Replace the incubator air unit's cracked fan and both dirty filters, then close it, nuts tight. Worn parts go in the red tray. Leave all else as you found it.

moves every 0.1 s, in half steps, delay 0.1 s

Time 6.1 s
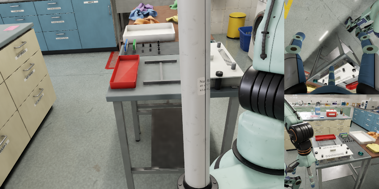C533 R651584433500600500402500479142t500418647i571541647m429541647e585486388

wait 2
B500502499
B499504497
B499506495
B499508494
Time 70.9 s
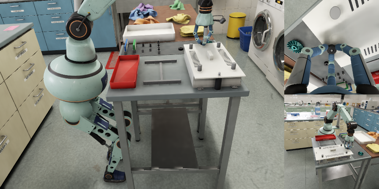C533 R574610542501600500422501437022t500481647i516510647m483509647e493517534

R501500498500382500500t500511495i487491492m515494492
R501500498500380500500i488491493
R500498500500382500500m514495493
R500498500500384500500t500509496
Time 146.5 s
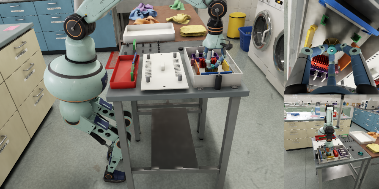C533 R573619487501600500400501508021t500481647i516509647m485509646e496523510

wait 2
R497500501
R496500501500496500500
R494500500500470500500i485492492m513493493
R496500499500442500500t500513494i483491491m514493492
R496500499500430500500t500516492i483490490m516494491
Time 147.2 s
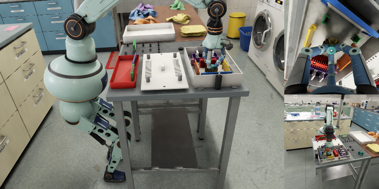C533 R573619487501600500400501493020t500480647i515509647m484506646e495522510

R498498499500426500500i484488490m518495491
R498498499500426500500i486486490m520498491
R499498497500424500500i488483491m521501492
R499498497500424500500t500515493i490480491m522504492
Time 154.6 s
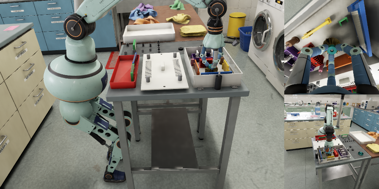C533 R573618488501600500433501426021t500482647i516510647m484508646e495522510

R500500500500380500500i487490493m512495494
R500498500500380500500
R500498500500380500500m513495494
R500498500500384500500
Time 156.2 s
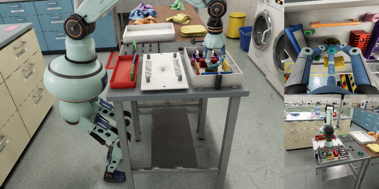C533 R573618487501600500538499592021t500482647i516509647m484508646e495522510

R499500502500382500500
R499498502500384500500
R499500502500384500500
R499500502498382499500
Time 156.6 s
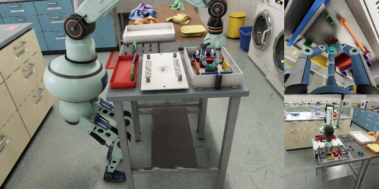C533 R573618487501600500452500588021t500482647i517509647m484508646e495523510

R499498502498390499500
R499500502500434500500
R499500502500474500500
Rt500509496i490491494m511497495
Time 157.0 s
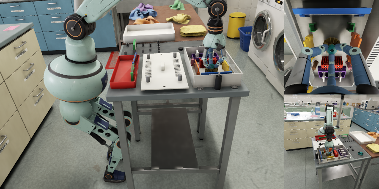C533 R573618487501600500414501551021t500482647i517509647m485508646e495522510

Rt500508497i492492495m509499496
Rt500506497i493494496m507499497
R498500499502502501500t500502499i497498499m502499499
R498500499502504501500t500499500i500501500m499500500
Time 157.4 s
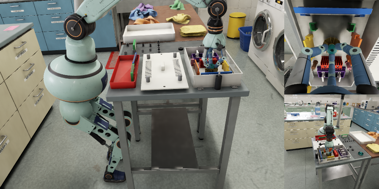C533 R573618488501600500415500552022t500480647i518508647m484509646e495522510

R500500500500506500500t500497500i502502500m497501500
R500502500500514500500t500496500i504503500m496502500
R500502500500552500500t500494500i505504500m494503500
R500500500500594500500t500496500i503503500
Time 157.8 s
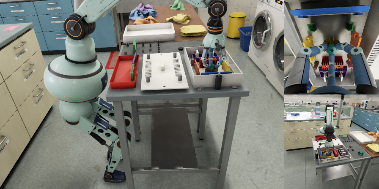C533 R573618487501600500433500574033t500475647i522511647m480511646e495523510

R500500500500612500500m497502500
R500500500500616500500
R500500500500616500500i499500500
R500500500500616500500
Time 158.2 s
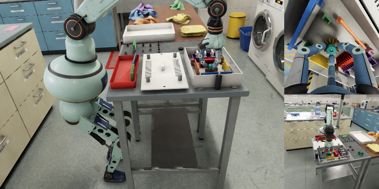C533 R573618487501600500505500600035t500474647i523513647m478513646e495522510

R500500500500616500500
R500500500502616501500
R500500500502616501500
R500500500500618500500
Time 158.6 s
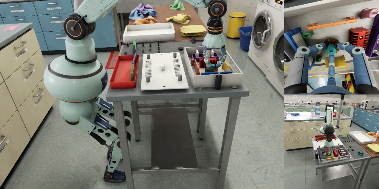C533 R573618487501600500580499560035t500474647i522512647m478513646e495523510

R500500500500616500500
R500500500500616500500
R500500500500616500500
R500500500500618500500
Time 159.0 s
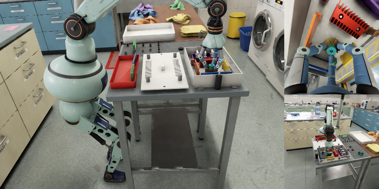C533 R573618488501600500597499474035t500474647i522512647m478513646e495522510

R500500500500616500500
R500500500502616501500
R500500500503616499500
R500500500500616500500
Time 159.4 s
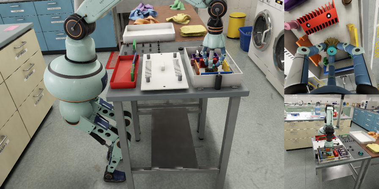C533 R573618487501600501531500405035t500474647i522512647m478513646e495522510

R500500500500618500500
R500500500500616500500
R500500500500618500500
R500500500500618500500
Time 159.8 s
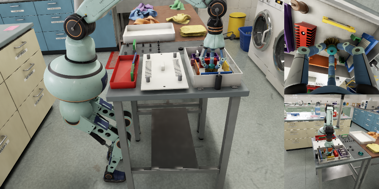C533 R573618487501600500456501410035t500474647i522512647m478513646e495522510

R500500500500618500500
R500500500500616500500t500506499i495497499m504498500
R500500500500616500500
R500500500500606500500t500505500i495497500m504498500
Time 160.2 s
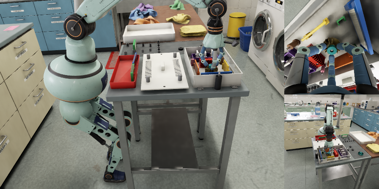C533 R573618487501600500401501489027t500479646i519510646m481511646e495522510

R500500500500566500500t500504500i496498500m504498500
R500500500500516500500t500504500i500501500m504498500
R499500502500454500500t500505500m504497500
R499500502500406500500t500502499i495498498m503498499
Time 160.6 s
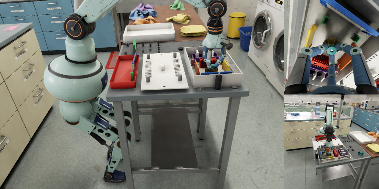C533 R573618487501600500400501493024t500481647i519511647m483510647e495522510

R500500500500384500500t500505497i489493495m507496496
R500500500500380500500t500509495i485490492m511494493
R500500500500382500500i486490493m512495494
R500498500500384500500i487491493
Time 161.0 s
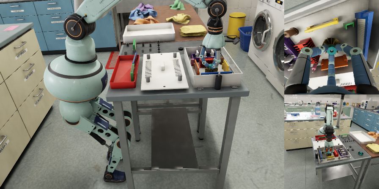C533 R573618487501600500442501419021t500482646i516510646m484509646e495522510

R500498500500382500500i488491494
R499498502500384500500i488490494
R499498502500382500500
R500498500500382500500
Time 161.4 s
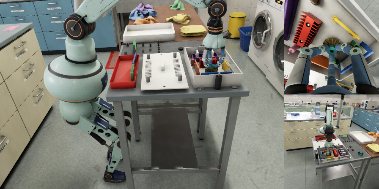C533 R573618487501600500528500404021t500482646i516510647m484509646e495522510

R500498500500382500500
R500498500500384500500
R499498502500384500500
R499498502500382500500
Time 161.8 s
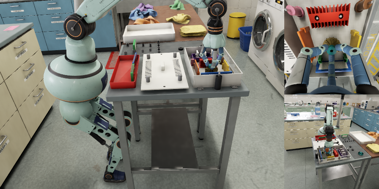C533 R573618487501600500596499472021t500482646i516510647m484509646e495522510

R500498500500380500500
R500498500500380500500
R499498502500384500500i489490493m513496494
R499498502500384500500
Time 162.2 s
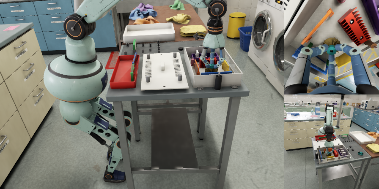C533 R573618487501600500588499547021t500482646i516509647m484509646e495522510

R499498502500380500500
R500498500498384499500
R500498500498382499500
R499498502500380500500
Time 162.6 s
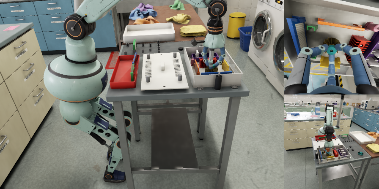C533 R573618487501600500517500598021t500482646i517509646m484509646e495522510

R499498502500382500500
R500498500500384500500
R500498500500384500500
R500498500500390500500
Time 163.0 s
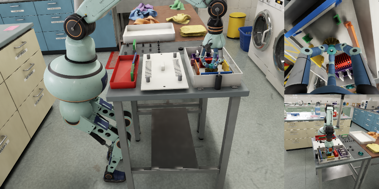C533 R573618487501600500433500575021t500482646i517509646m485509646e495523510

R500498500501432498500
hold
Rm510495495
R500498500500500500500
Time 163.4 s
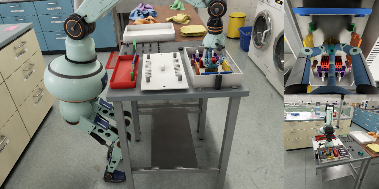C533 R573618487501600501414501551021t500482646i517509647m485510646e495522510

hold
Rt500507497i491493496m508496496
R500498500500502500500t500502499i497498499m503499499
R500498500500504500500t500499500i501501500m499501500
R500500500500504500500t500497500i503502500m497502500
R500500500500512500500t500495500i504502500m496502500
R500500500500552500500t500494500i504503500m495502500
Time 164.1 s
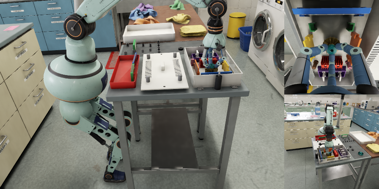C533 R573618487501600500417501556027t500478646i520510647m482511646e495522510

R500500500500594500500t500496500
R500500500500614500500i501502499
R500500500500616500500
R500500500502616501500m499500500
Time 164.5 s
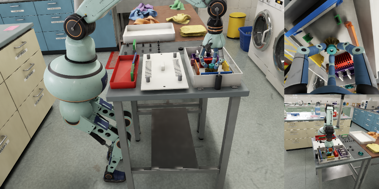C533 R573618487501600500471500596035t500475646i522513647m479513646e495522510

R500500500502618501500
R500500500500616500500
R499500502500616500500
R500500500502616501500
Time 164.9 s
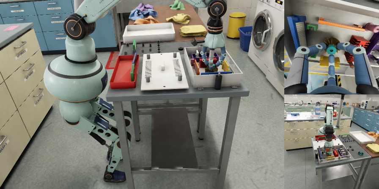C533 R573618487501600500556499583035t500475646i522513646m478513646e495522510

R500500500502618501500
R500500500500618500500
R500500500500618500500
R500500500502618501500
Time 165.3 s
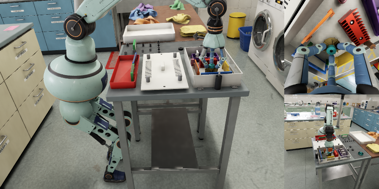C533 R573618488501600500600499497035t500475646i522513646m478513646e495522510

R500500500502616501500
R500500500500616500500
R500500500500616500500
R500500500500618500500
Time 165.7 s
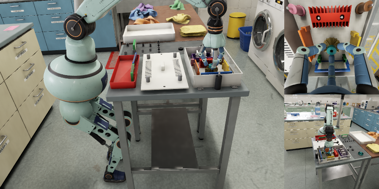C533 R573618488501600500569499428035t500475646i522513646m478513646e495522510

R500500500502618501500
R500500500502616501500
R500500500500616500500
R500500500500616500500
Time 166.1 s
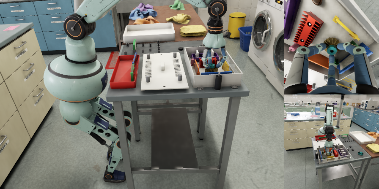C533 R573618487501600501487501401035t500475646i522513646m478513646e495522510

R500500500500616500500
R500500500500616500500
R500500500500616500500t500504500i497498500m504498500
R500500500500616500500
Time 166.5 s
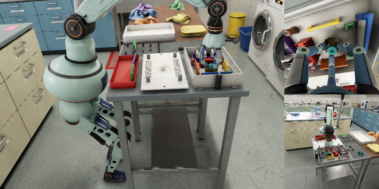C533 R573618487501600500409501458034t500475646i522513646m479512646e495522510

R500500500500608500500t500504500m504498500
R500500500500568500500t500504500i497498500m504498500
R500500500500514500500t500504500i497498500m504498500
R500500500500454500500t500504500i497498500m504498500
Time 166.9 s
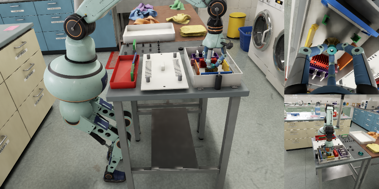C533 R573618487501600500400501508025t500480646i519511646m483510647e495522510

R500500500500406500500t500499500i497498500m500499500
R500500500500386500500t500502499i498499499m504499498
R500500500500380500500t500505498i494496497m509497496
R500500500500384500500t500510496i489493494m513494493
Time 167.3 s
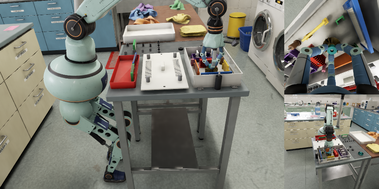C533 R573618488501600500426501433022t500482646i517511646m483508647e495522510

R500500500500384500500i489492494m514494493
R500500500500382500500
R503500499500382500500
R503498499501382498500
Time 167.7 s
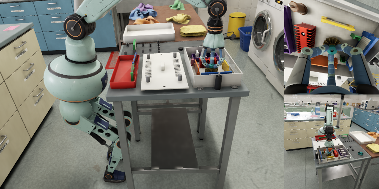C533 R573618488501600500494500400021t500483646i516511646m484508646e495523510

R502498501501382498500
R502500501498382499500
R502500501498384499500
R502498501500380500500
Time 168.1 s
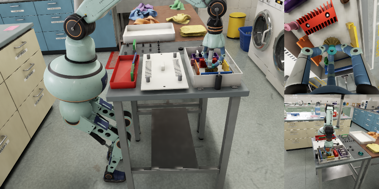C533 R573618487501600500581499441020t500483646i516510646m483507646e495522510

R502498501500380500500
R501500503500384500500
R501498503500382500500
R501498503500382500500
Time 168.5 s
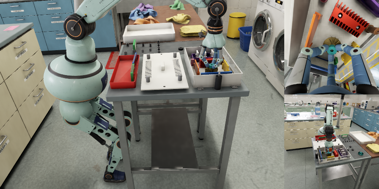C533 R573618487501600500599499516020t500483646i516510646m483507646e495522510

R501500503500382500500
R501500504500384500500
R499498504500384500500i490493495m514496494
R499498504500384500500
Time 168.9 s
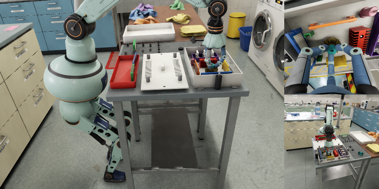C533 R573618487501600500549500587021t500482646i516510646m483507646e495522510

R499500502500380500500
R499500502500382500500
R499498502500382500500
R497498501500380500500
